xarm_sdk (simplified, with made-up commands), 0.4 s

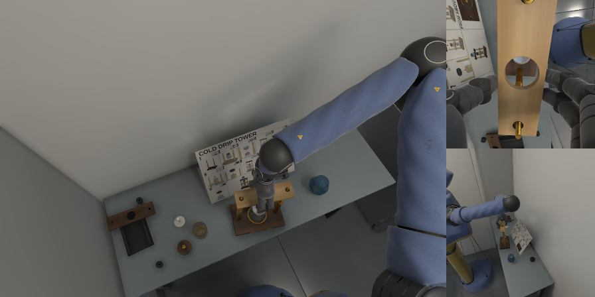R 526 -201 327, -1 0 -100, -92 39 1, 58, tips 0 -40 176, 15 40 178, -15 40 178. Base. Camera 322 87 1342, 39 -25 -89, -56 -83 -1
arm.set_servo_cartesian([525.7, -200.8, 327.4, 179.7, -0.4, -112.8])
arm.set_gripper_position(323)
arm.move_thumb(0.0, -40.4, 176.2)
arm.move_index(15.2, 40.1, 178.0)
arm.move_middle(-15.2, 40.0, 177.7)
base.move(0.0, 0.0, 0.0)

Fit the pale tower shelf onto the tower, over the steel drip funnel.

arm.set_servo_cartesian([525.6, -201.1, 320.6, 179.7, -0.4, -112.8])
arm.set_gripper_position(241)
arm.move_thumb(0.0, -16.2, 169.9)
arm.move_index(15.2, 19.6, 173.3)
arm.move_middle(-15.2, 19.6, 172.9)
base.move(0.0, 0.2, 0.0)
